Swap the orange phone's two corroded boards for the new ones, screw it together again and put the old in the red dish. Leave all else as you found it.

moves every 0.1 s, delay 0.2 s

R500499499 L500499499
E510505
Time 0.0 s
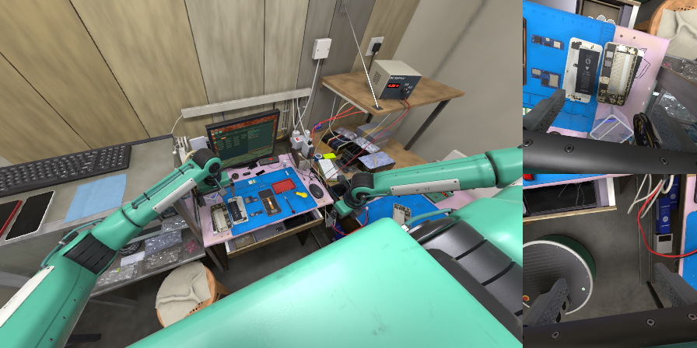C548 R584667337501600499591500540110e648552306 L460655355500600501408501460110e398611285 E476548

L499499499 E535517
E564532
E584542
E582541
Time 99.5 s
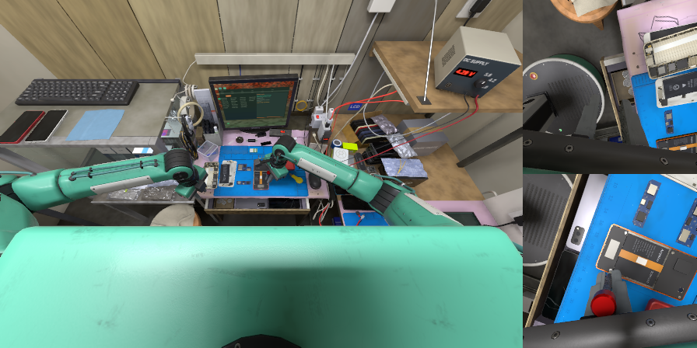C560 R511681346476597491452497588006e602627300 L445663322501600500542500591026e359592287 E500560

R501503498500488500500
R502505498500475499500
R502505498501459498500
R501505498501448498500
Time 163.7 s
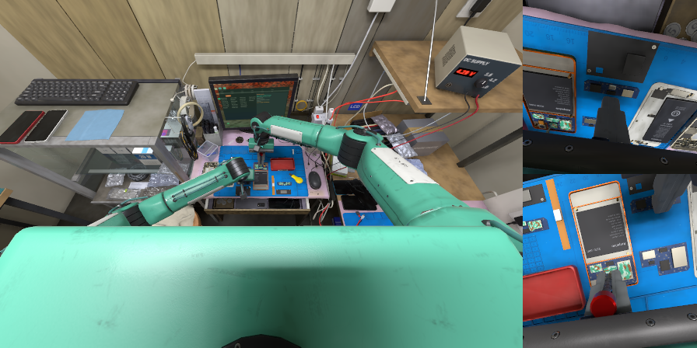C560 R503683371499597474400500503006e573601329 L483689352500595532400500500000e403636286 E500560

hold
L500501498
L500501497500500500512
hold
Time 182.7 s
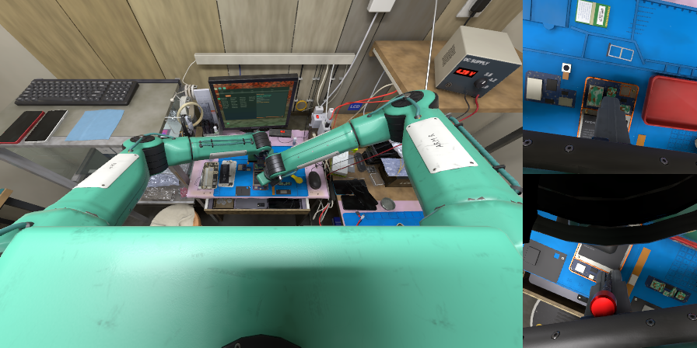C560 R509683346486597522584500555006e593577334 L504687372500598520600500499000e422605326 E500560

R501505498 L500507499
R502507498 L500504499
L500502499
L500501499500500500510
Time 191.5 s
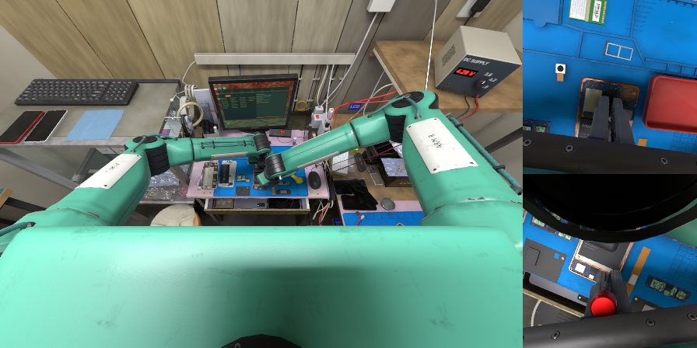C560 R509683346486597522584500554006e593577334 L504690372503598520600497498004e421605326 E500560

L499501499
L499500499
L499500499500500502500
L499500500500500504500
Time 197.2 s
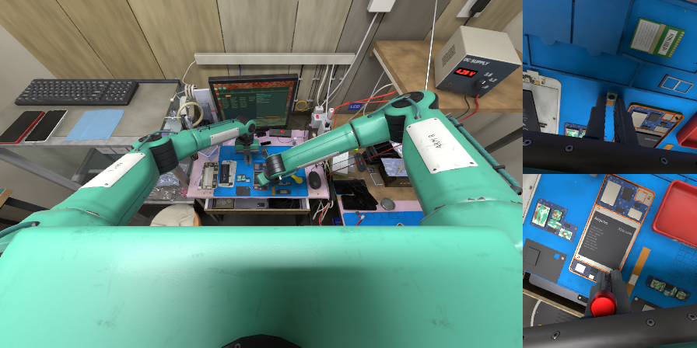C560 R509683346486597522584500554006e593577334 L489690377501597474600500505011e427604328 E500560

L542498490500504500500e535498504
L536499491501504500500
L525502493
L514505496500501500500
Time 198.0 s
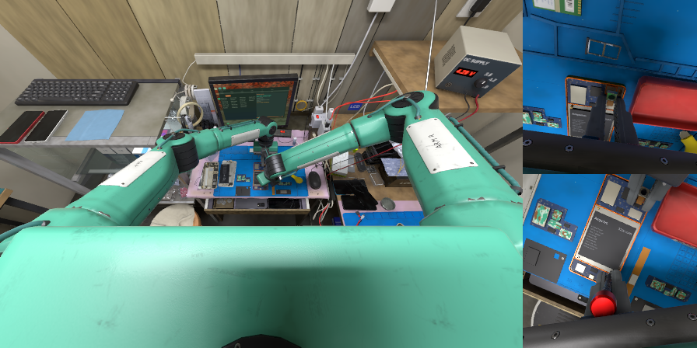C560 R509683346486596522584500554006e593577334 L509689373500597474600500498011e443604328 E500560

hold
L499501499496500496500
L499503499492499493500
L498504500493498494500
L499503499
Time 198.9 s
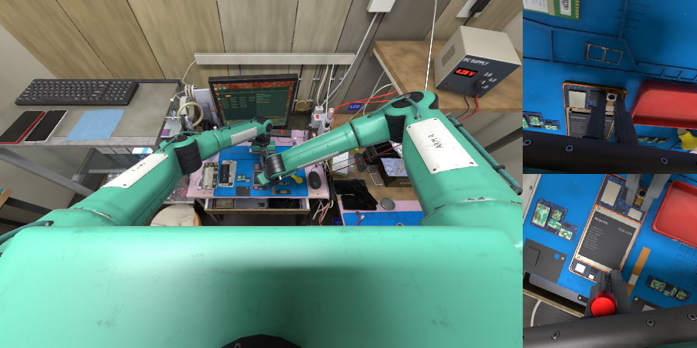C560 R509683346486596522584500554006e593577335 L509690373506594466600493500011e445606328 E500560

L498501501
L497501501501500500500
L498501501505500501500
L498502500508500502500
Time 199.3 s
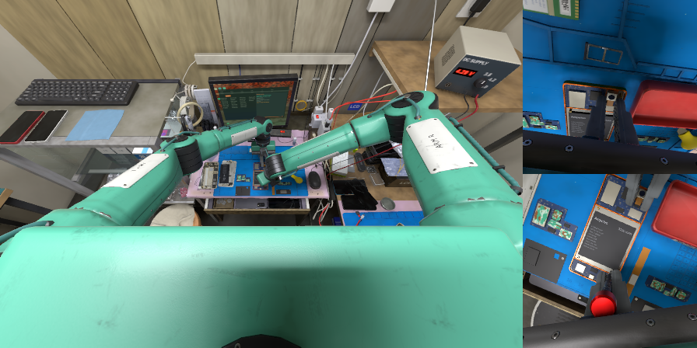C560 R509683346486596522584500554006e593577335 L508690374507594466600493500011e445606328 E500560

L499501498506500501500
L500500498502500500510
L500500498500500500504
L499500499500500501500
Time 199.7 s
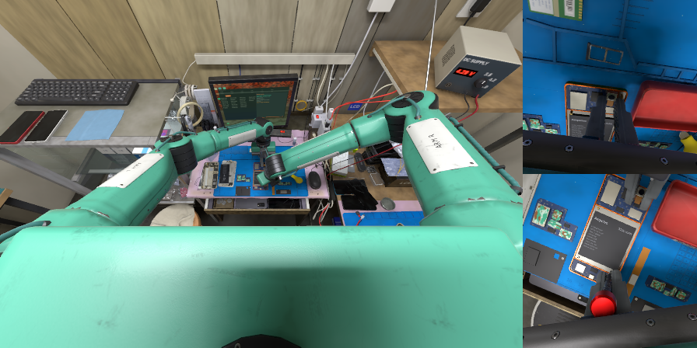C560 R509683346486596522584500554006e593577335 L509690373506596473600494499020e441606328 E500560

L499499499501500503500
L498497499502501506500
hold
hold
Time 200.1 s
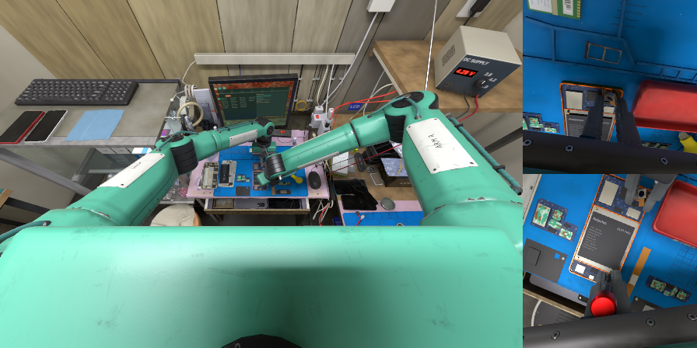C560 R509683346486596522584500554006e593577334 L508690373501597474600498499015e442605328 E500560

hold
L499499499500500501485
hold
L498501499
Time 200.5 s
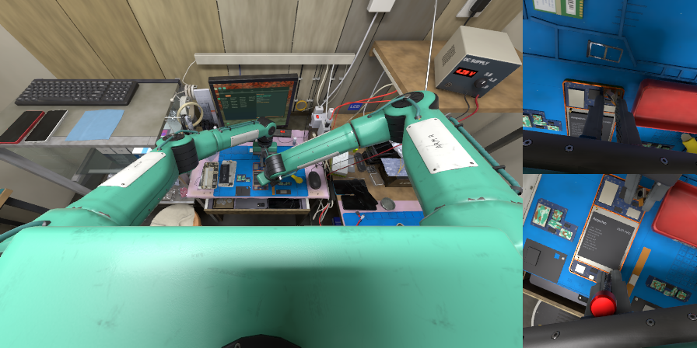C560 R509683346486596522584500554006e593577334 L509689373500597475600500498007e443604328 E500560

hold
L500501499
L500502499
L500503499
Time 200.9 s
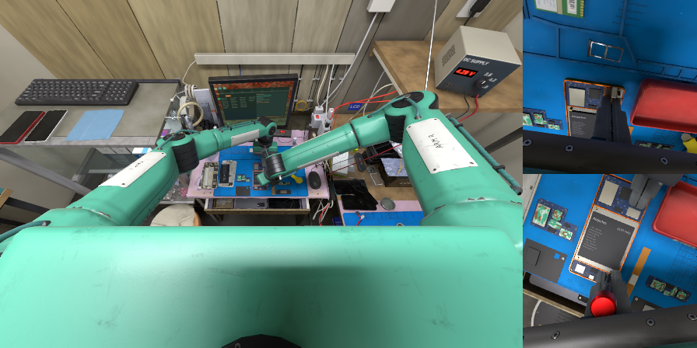C560 R509683346486596522584500554006e593577335 L508690373499597475600500498000e443604328 E500560

L500504499
L500505499
hold
hold
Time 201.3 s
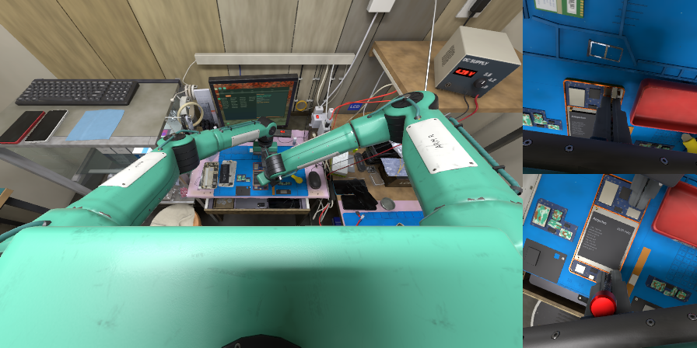C560 R509683346486596522584500554006e593577335 L508690374499597475600501498000e444605329 E500560

hold
L499501500
L500499500500500499516
L500496500
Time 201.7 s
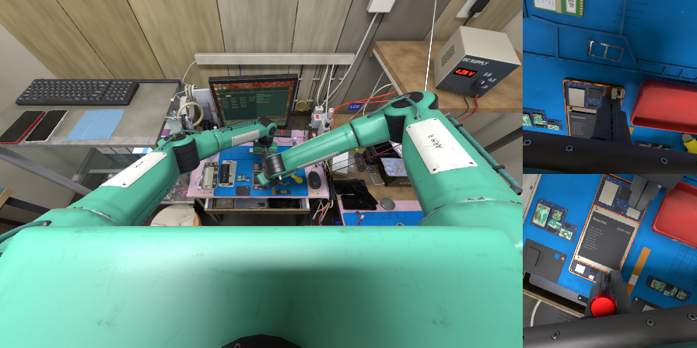C560 R509683346486596522584500554006e593577335 L508690373499597475600501498000e444605329 E500560

L501493499
L501492498
L501493498
hold
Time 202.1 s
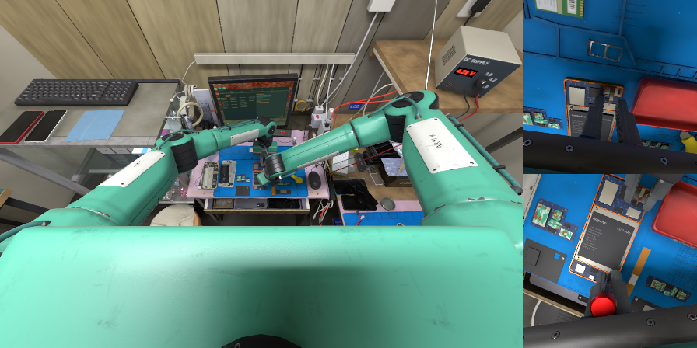C560 R509683346486596522584500554006e593577334 L508688373500597475600500498016e442604328 E500560

hold
L500499499
hold
L500499499501499500500
L500502501504496500500
L499504503506494500500
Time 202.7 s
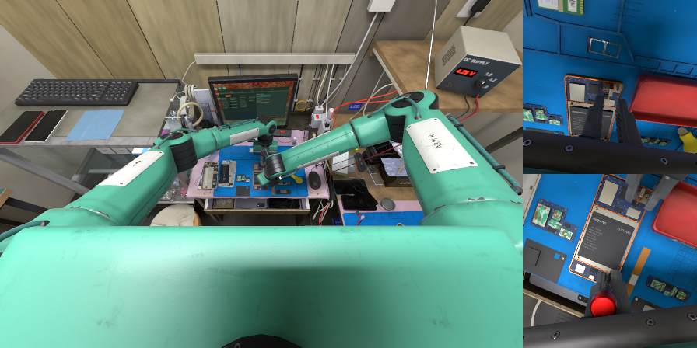C560 R509683346486596522584500554006e593577334 L509687373500597475600500499016e442604329 E500560

L499505503504496500500
L499504501
L500503499
hold
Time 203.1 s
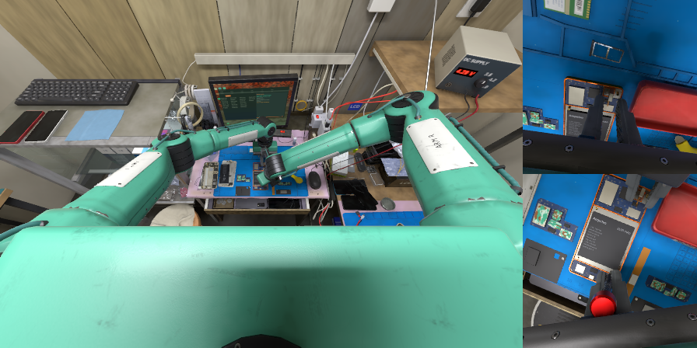C560 R509683346486596522584500554006e593577334 L509689374501598480600500504016e440605328 E500560

hold
L500500500500499500484
hold
hold
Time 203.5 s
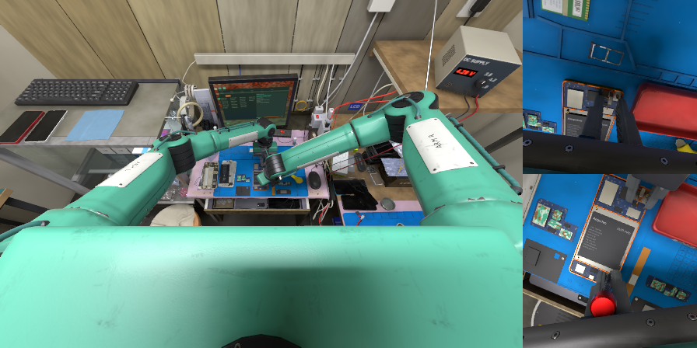C560 R509683346486596522584500554006e593577334 L509690374501598480600500504015e441605328 E500560

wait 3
L499499499
L499498499
L499496499
L500494499
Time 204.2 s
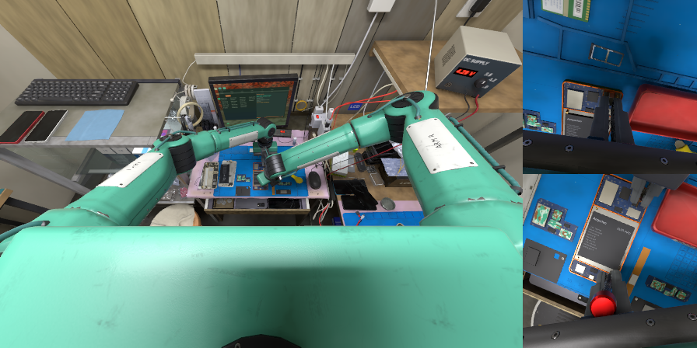C560 R509683346486596522584500554006e593577334 L509690374501598480600500505004e440605328 E500560

L500493499e501494503
L500494499
L499495499
L499497498
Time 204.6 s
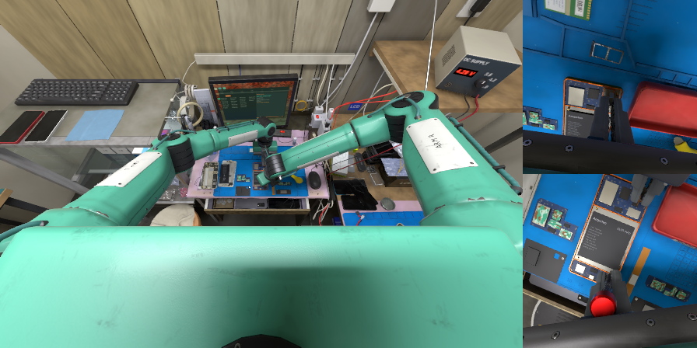C560 R509683346486596522584500554006e593577334 L509688375501598480600500505004e440603329 E500560

L500498499
hold
hold
L490498501501501508500
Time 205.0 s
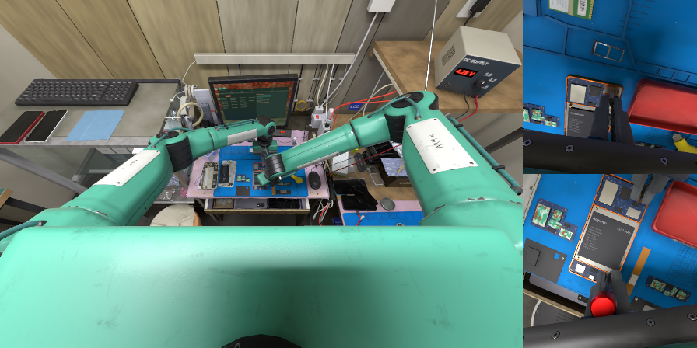C560 R509683346486596522584500554006e593577334 L509687374501598480600500505004e439603329 E500560

L479497502501502517500
L468498504501502526500
L461500505501502532500
L460501505501503534500
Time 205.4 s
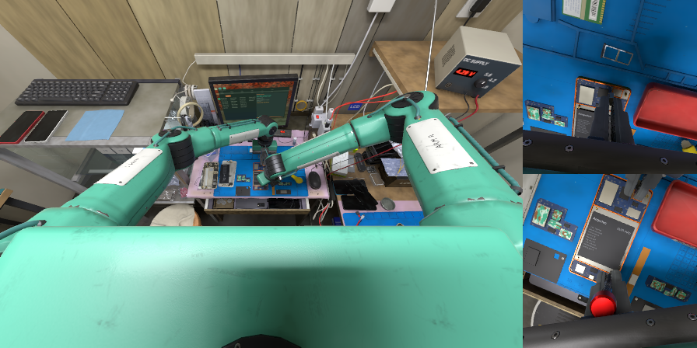C560 R509683346486596522584500554006e593577334 L503687375485597481599516504004e444600330 E500560

L463500505501503532500
L476504503501501522500
L489507500500500510500
L495507498500501503500
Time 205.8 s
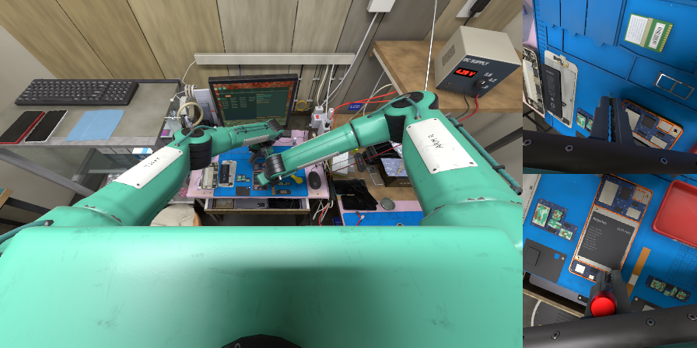C560 R509683346486596522584500554006e593577334 L487688378444581484582557501004e461601327 E500560

L497503499
L499501499
L500500499500500500510
L500499498500500500506
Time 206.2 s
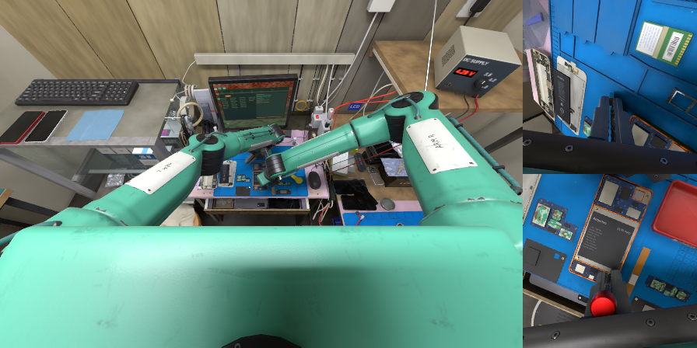C560 R509683346486596522584500554006e593577334 L485690378439578484579562501004e464603326 E500560

hold
hold
hold
L501500498
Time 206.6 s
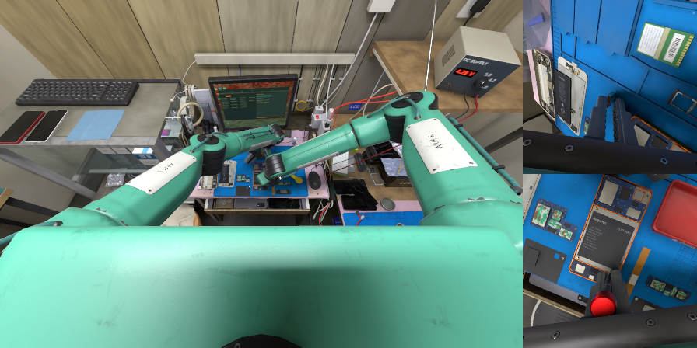C560 R509684346486596522584500554006e593577335 L485690379439578484578562501010e464603326 E500560

L502500498
L503500498
L504500498
L504500498
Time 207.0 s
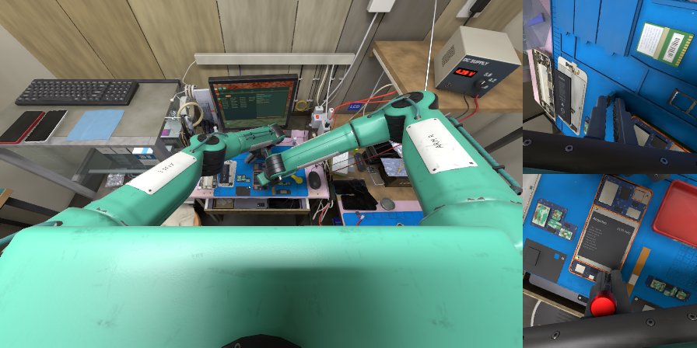C560 R509684346486596522584500554006e593577335 L486690379439577484578562501009e465603326 E500560

L503499498
L502496498
L502493498500500499506
L499490499500499496500
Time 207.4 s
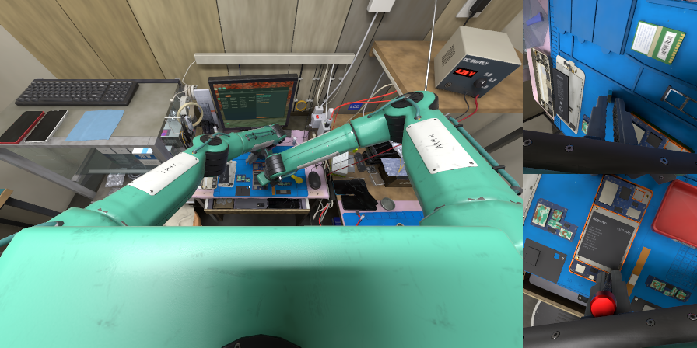C560 R509683346486596522584500554006e593577334 L487690378439578484579562501010e466603325 E500560

L498490499499499490500
L496493498498499480500e448490515
L496497496496499472500e436493511
L495498497496498468500e435499504
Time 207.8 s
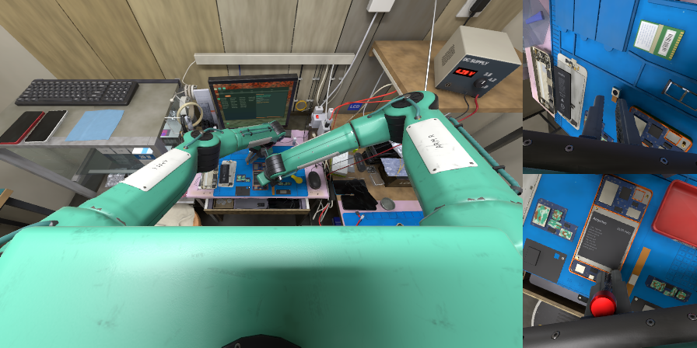C560 R509683346485596522584500554006e593577334 L488687378447583483584554501016e452599330 E500560

L497499497496498469500
L498498497496498474500
L499498498497499481500
L500498499498499489500
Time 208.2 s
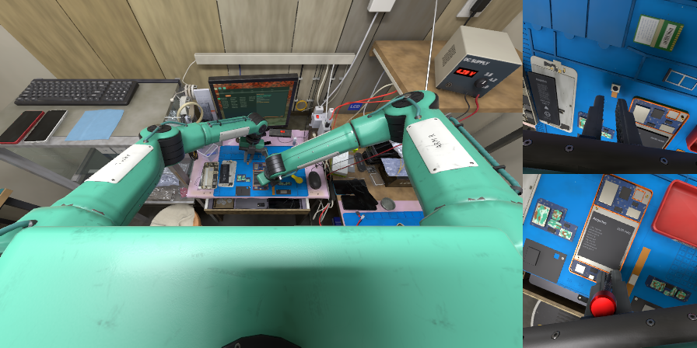C560 R509683346486597522584500554006e593577334 L486686377487596477599513501016e428600330 E500560

hold
hold
L501501499500499500500
L502504499500498500500
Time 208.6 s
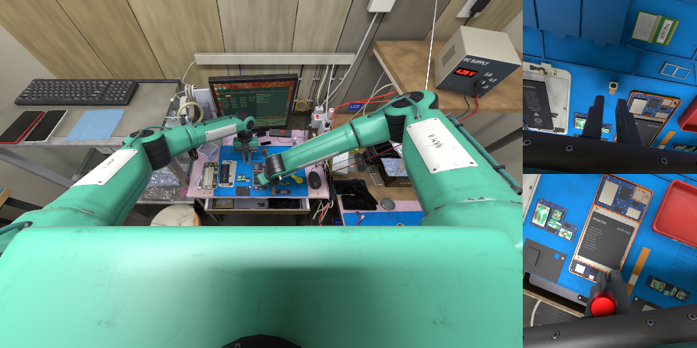C560 R509683346486597522584500554006e593577334 L486686377501597474600500501016e423601328 E500560

L502506499
L501508499
L500508499
L500508499
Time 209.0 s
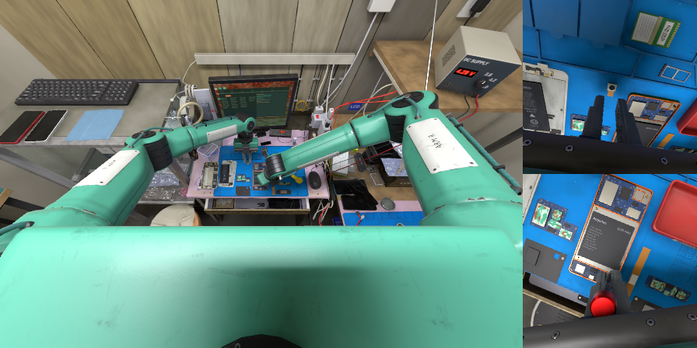C560 R509683346486597522584500554006e593577334 L487688377501597474600500503016e425602328 E500560

L500506499
L500504499
hold
L500500499
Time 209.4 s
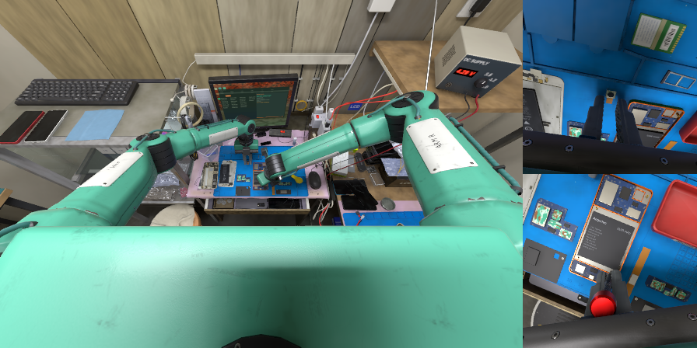C560 R509683346486597522584500554006e593577334 L487691377501597474600500503016e426604327 E500560

L500500499501500500493
hold
L499499499500499500496
hold
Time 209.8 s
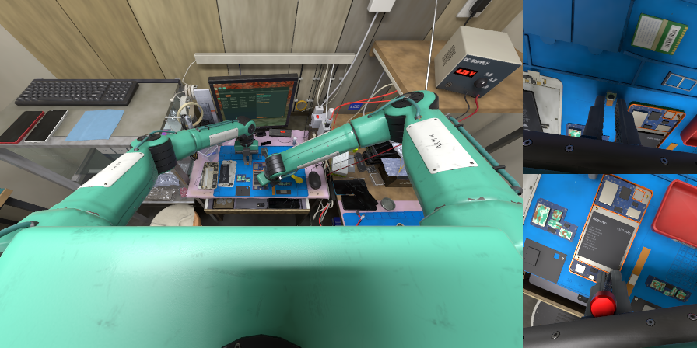C560 R509683346486597522584500554006e593577334 L487692377501597475600500503011e426604327 E500560

L500498499500500500500
L503492499
L509486498
L524488495500501500500
